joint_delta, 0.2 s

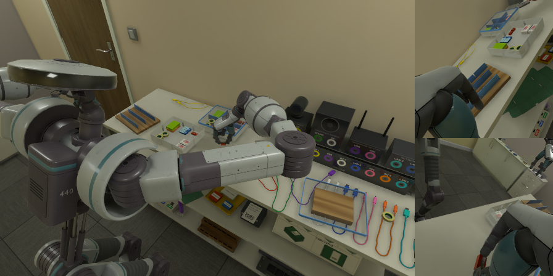R joints 117 48 -100 98 125 -70 -82, 649 -145 95, 0 0 -100, -52 85 0, 10, tips 21 37 153, 23 79 155, 9 55 86. L joints 89 122 -78 126 118 -39 -39, 391 561 163, 0 -1 -100, -87 49 0, 45, tips 21 -13 153, 21 -102 155, 9 -55 93. Torso joints 432. Base. Camera -162 -666 943, 60 46 -65, 58 -82 -5

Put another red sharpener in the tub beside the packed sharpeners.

R505460495520475585625490t500504499i500497499m500500501 L501500499500501500499500t500500500i500501500m500500500 B500500500
